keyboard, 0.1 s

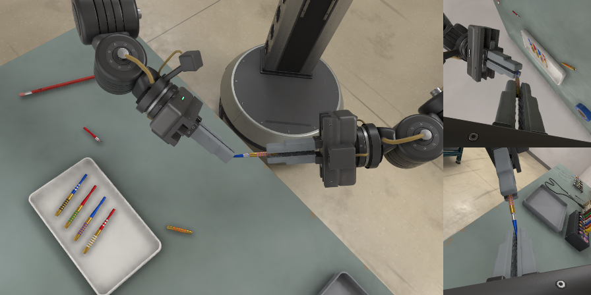R 65 510 227, 80 35 -48, -15 -66 -74, 3. L 142 495 224, -97 25 -2, 19 67 -72, 6. Camera 636, 10 90 42, 99 -11 0

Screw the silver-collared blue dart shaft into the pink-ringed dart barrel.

R> i3 q1 x3 L> k11 e3 x6
